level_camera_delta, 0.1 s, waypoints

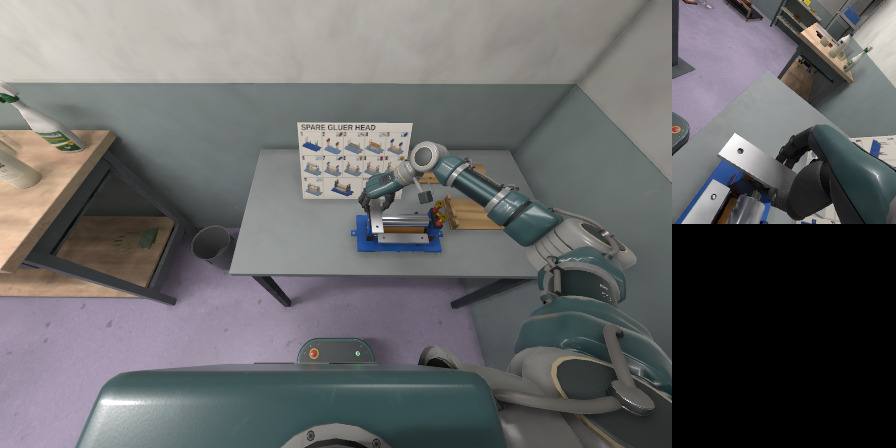R 121 583 397, 0 100 -1, -100 0 2, 28, tips 15 23 125, 23 66 126, 6 67 125, -10 40 60, -21 39 55. Base. Head 0 60. Camera 754, 0 86 50, 100 0 0

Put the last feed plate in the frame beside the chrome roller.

R500490500501499500486t505533489i498483494m499486494r500501497l500500498 B500500500 E496499
